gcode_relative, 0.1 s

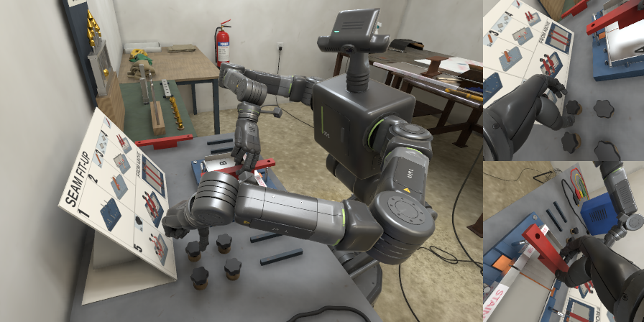R 468 43 906, 40 -5 -92, 2 100 -4, 21, tips 15 29 124, 25 65 126, 5 65 126, -10 43 56, -22 41 51. L 643 228 867, 0 -2 -100, -49 87 -1, 50, tips 15 -14 125, 23 -79 126, 6 -79 126, -10 -40 66, -22 -39 60. Base. Camera 677 658 1353, -28 -79 -55, -95 32 2

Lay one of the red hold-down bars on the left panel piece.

T1 G91 G1 X0.0 Y0.0 Z0.0 A0.0 B0.0 C0.0 S5.5
T2 G91 G1 X-0.2 Y0.3 Z-0.9 A0.0 B0.0 C0.0 S49.7
